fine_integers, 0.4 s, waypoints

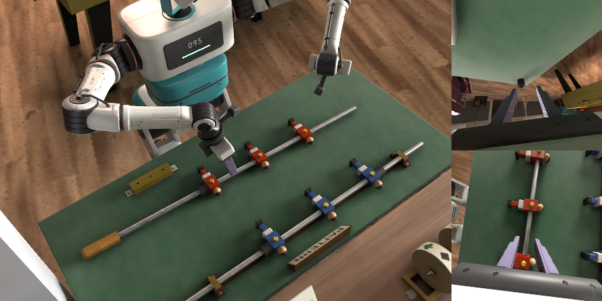R 445 -88 62, 0 23 -97, 100 -3 0, 40. L 301 442 79, -48 60 -64, -79 -62 1, 52. Base. Camera 1186 -495 1172, -56 30 -77, 55 84 -7
44506,-8843,6181,-21287,-20689,-2419,4005,30120,44184,7862,-22992,11214,10755,5176,0,0,0

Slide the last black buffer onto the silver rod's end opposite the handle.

44584,-8667,5880,-21268,-20684,-2516,4005,28037,50813,6128,-22331,9552,12840,5176,-13,-3,4
